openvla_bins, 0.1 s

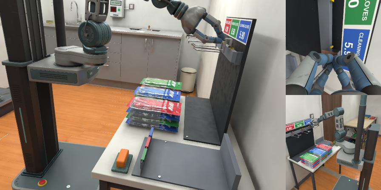R 288 -218 766, 83 56 2, 22 -29 -93, 0, tips 0 -12 157, 7 0 156, 0 6 156, -11 0 158. Base. Camera 489, 7 -92 -38

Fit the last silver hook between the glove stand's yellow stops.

132 130 127 128 128 128 0 128 128 128 128 128 128 128 128 128 128 128 128 128 128 128
